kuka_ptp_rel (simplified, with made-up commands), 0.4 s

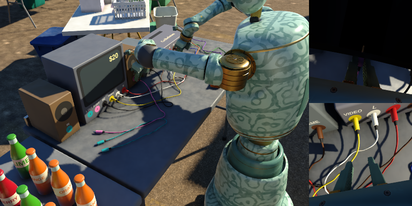R joints 117 46 -119 110 -129 71 -129, 568 -224 78, 38 0 -93, 1 -100 0, 32. L joints 106 12 -112 72 99 -70 86, 657 56 48, 37 -2 -93, 0 -100 2, 12. Torso joints 229. Base. Camera -138 1057 804, 46 -67 -59, -84 -54 -4

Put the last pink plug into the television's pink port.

R: PTP_REL {A1 -0.03, A2 -0.03, A3 0.01, A4 -0.08, A5 0.04, A6 -0.02, A7 -0.04}
L: PTP_REL {A1 0.11, A2 0.07, A3 0.06, A4 0.08, A5 0.26, A6 -0.17, A7 -0.06}
L: GRIP(31.6)
SET_base({forward -0.3, left 0.1, turn_left 0.03})
